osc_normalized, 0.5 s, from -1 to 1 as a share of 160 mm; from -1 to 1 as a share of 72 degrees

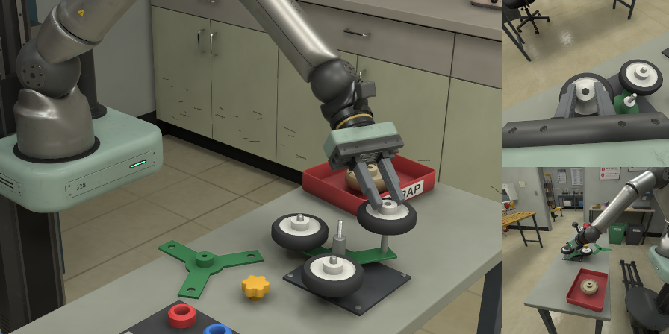R 708 131 118, 74 -35 -58, -43 -90 0, 27. Camera 1283 -805 662, -61 67 -42, 74 67 0

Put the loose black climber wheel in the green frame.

[0.002, 0.000, -0.258, 0.000, 0.000, 0.000, 1.00]
